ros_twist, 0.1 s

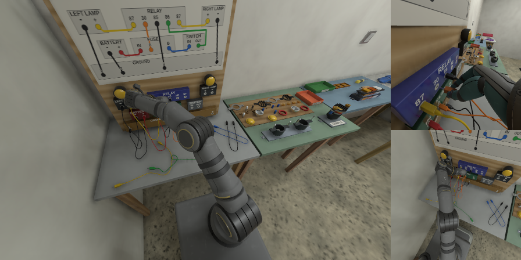R 639 157 222, 64 1 -77, 1 -100 0, 1, tips 13 30 106, 14 50 106, 6 38 54. Base. Head -15 48. Camera 16 139 669, 65 -17 -74, -26 -97 0

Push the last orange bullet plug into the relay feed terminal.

twist: {linear: {x: 0.008, y: 0.002, z: 0.003}, angular: {x: 0.00, y: 0.00, z: 0.00}}
gripper: {position: 0.000}
thumb: {thumb_x: 0.000, thumb_y: 0.000, thumb_z: 0.000}
index: {index_x: 0.000, index_y: 0.000, index_z: 0.000}
middle: {middle_x: 0.000, middle_y: 0.000, middle_z: 0.000}
cmd_vel: {linear: {x: 0.000, y: 0.000}, angular: {z: 0.00}}
head: {pan: 0.00, tilt: 0.00}
